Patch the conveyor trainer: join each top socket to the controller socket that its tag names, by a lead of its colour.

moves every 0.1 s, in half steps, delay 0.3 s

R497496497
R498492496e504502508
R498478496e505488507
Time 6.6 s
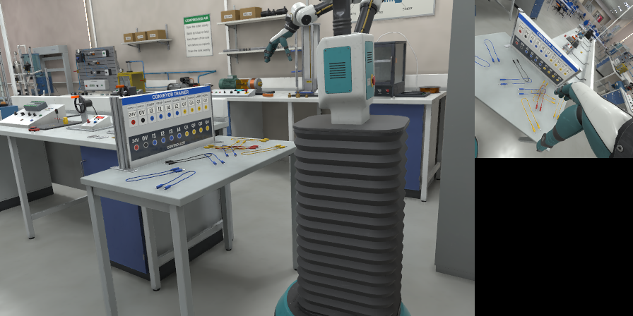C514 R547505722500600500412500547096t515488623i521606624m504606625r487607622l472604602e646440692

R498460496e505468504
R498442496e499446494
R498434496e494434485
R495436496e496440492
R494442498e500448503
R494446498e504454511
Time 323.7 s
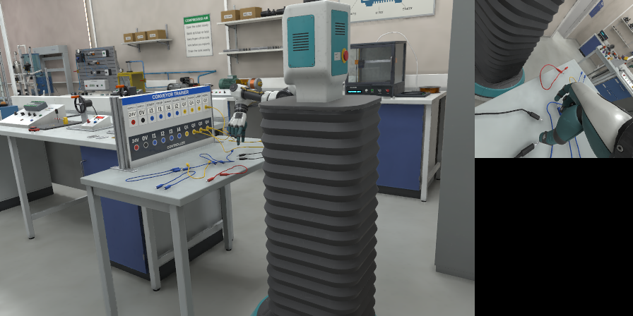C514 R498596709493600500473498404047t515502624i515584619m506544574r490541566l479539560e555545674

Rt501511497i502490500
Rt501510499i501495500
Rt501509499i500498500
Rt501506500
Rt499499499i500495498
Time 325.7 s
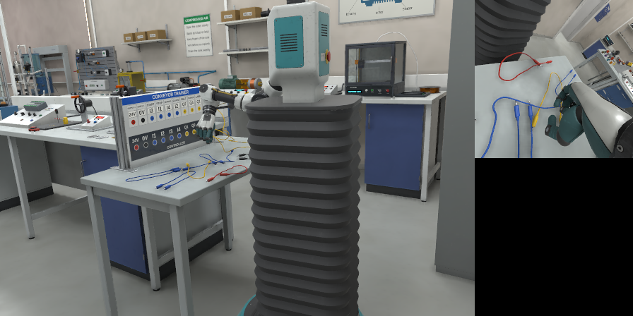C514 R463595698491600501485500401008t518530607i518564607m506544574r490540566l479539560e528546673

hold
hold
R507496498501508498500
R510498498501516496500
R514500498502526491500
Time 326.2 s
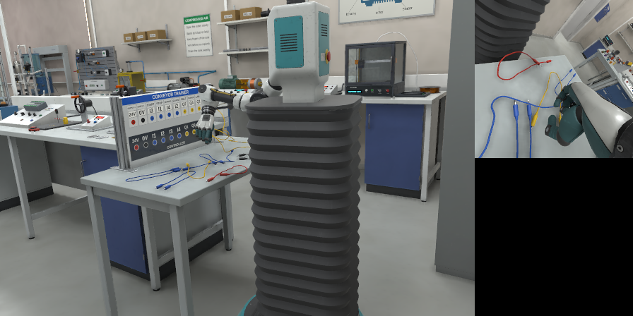C514 R461595698492600501485500401008t518530607i518564607m506544574r490540566l479539560e527546672

R518500499502532488500
R521502499502536488500
R523502500502540491500
R524502502502540491500
R524502502502540491500
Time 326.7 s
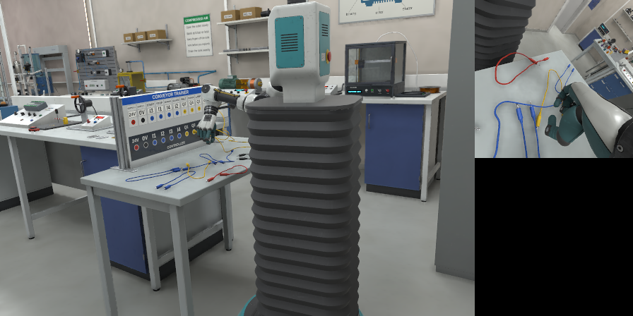C514 R464596698497600503471502404008t518530607i518564607m506544574r490540566l479539560e531548672

R523502500501540493500
R523504500501542493500
R524504502499542494500
R523504503499542494500
R523504503498542496500
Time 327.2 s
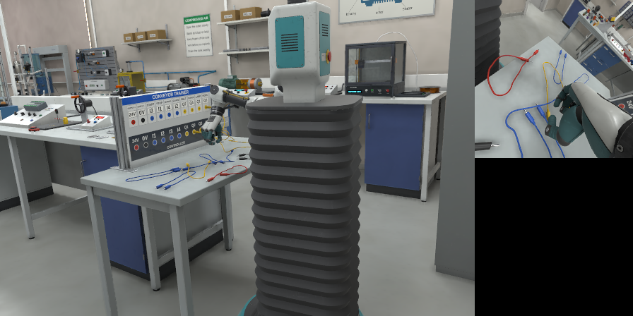C514 R470597699505600504442506419008t518530607i518564607m506544574r490540566l479539560e541553671

R524504502498542496500
R526504503497542497500
R526504503497540497500
R527504501496540499500
R529504503496542499500
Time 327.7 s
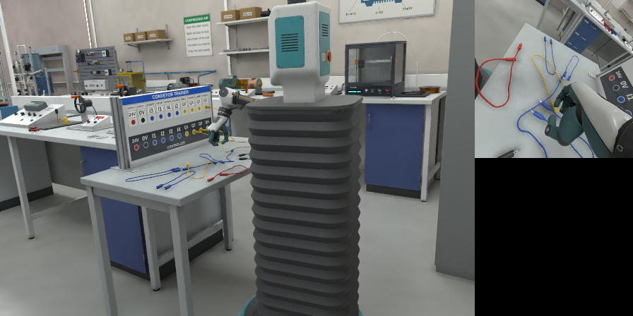C514 R475599700511599500418509444008t518530607i518564607m506544574r490540566l479539560e553557671

R532506502497542500500
R530506504496542502500
R532506505496540502500
R532504505496540505500
R533514506497540507500
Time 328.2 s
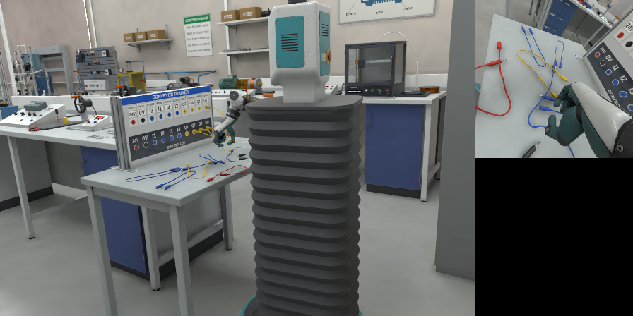C514 R482600701510599493404508474008t518530607i518564607m506544574r490540566l479539560e566558671

R533526506497538507500
R526532506497532507500
R515528504498524509500
R505518504501514506500
hold
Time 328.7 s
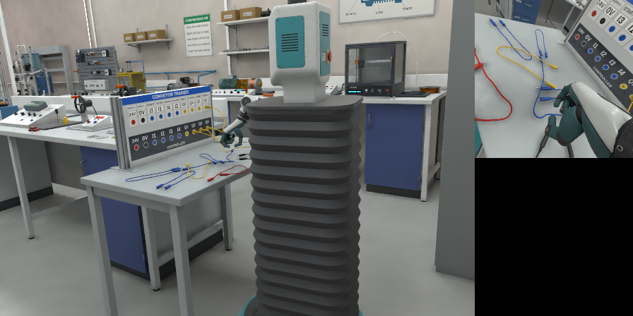C514 R489604703503599487400504507008t518530607i518564607m506544574r490540566l479539560e582557670

R498500499
hold
hold
R499510489
R498522480
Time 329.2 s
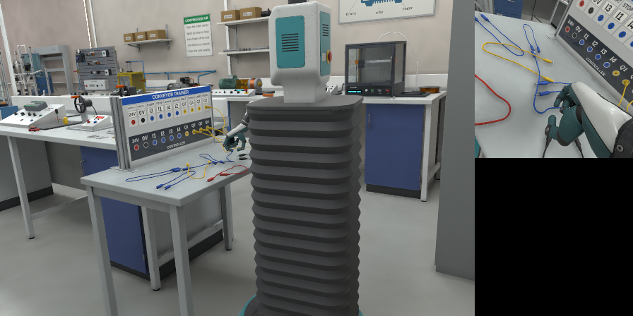C514 R491608703498599486402500518008t518530607i518564607m506544574r490540566l479539560e585557667

R497536472
R499540473
R499540476500502500500
R500536484
R499528489
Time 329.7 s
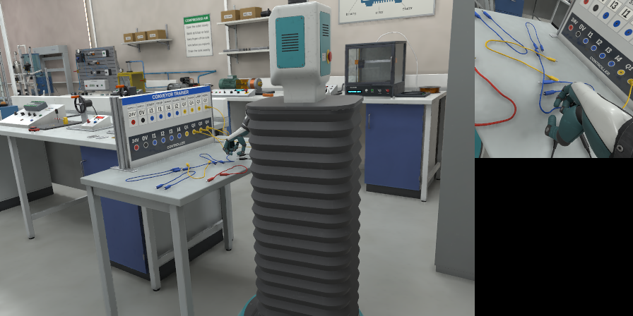C514 R491613700498599486402500518008t518530607i518564607m506544574r490540566l479539560e584559663

R499520494
hold
R498502499
hold
hold
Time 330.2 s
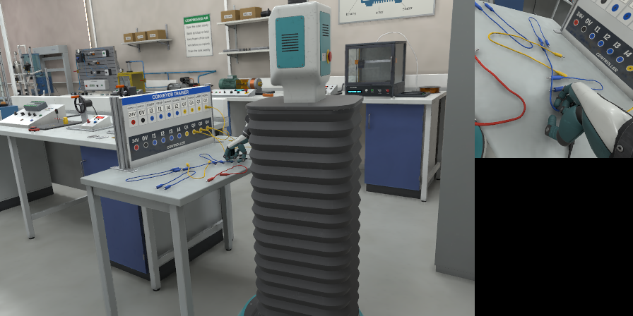C514 R491620697497599486402500519008t518530606i518564607m506544574r490540566l479539560e582561658

Rt500505501i500496501
hold
Ri500496500
Rt500502500i501495500
Ri501495500
Rt499497500i500495500
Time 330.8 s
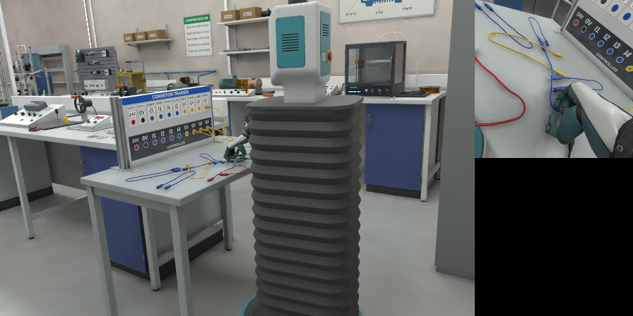C514 R491620697497599487402500519003t518534606i518561608m506544574r490540566l479539560e582561658

Ri500495500
Ri500496500
Ri500496500
Rt500498501i500496500
Ri500496500
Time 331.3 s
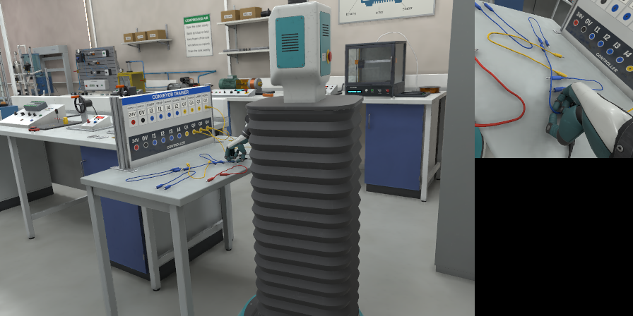C514 R491620697497599486402500519000t517534606i519555607m506544574r490540566l479539560e582561658

Ri500496499
Rt501504499i501497498m500500499r500500499l500500499
Rt501509497i501494496m500500497r500500497l500500497
Rt501512495i502491494l501500497
Rt501511496i501491494m500500497r500500497
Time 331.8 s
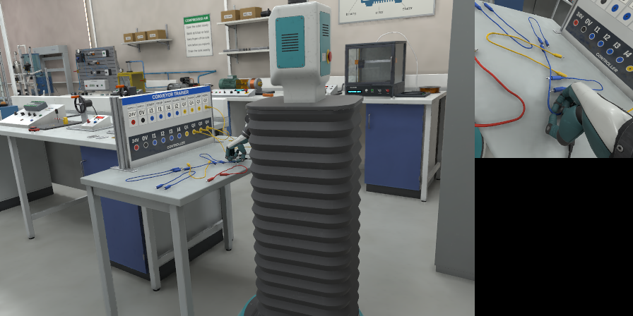C514 R491620697497599486402500519000t517533606i519549607m506544574r490540566l479539560e582561658

Ri500490494m500500497r500500497l501501498
Rt501511495m500500497r500500497l500500498
Rm500500497r500500497l500500498
Ri502490493m500500497r500500497l500500498
Rm500500497l500501498
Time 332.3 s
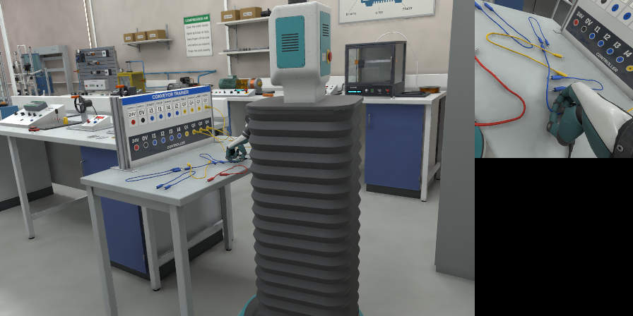C514 R491620697497599486402500519000t518536605i520549607m506544570r490540562l479540556e582561658

Rm500500497r500501498l500501498
Rm500500497l500501498
Rr500501498
Rm500501498r499501499l500501499
Rr499501499l500501499
